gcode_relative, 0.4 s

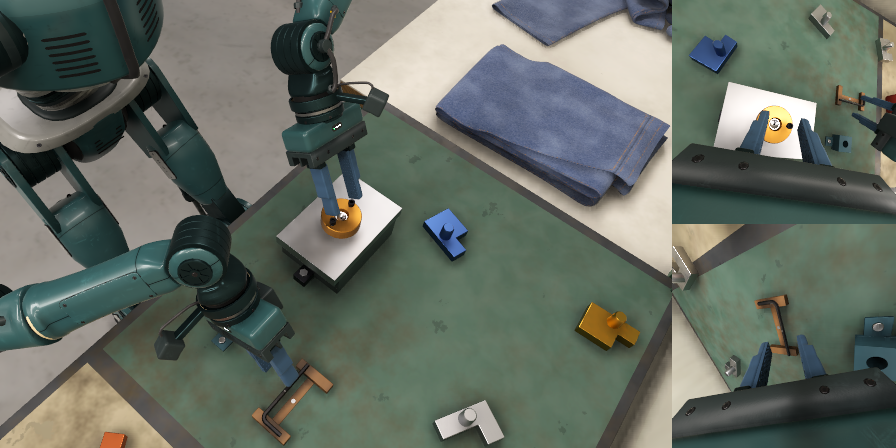R 580 -164 50, 50 0 -87, -87 0 -50, 36. L 505 58 121, 54 -19 -82, -5 -98 20, 40. Base. Camera 739 -323 746, -29 46 -84, 78 62 7

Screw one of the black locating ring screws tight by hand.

T2 G91 G1 X0.2 Y-3.6 Z-0.7 A-15.1 B18.2 C35.2 S33.9
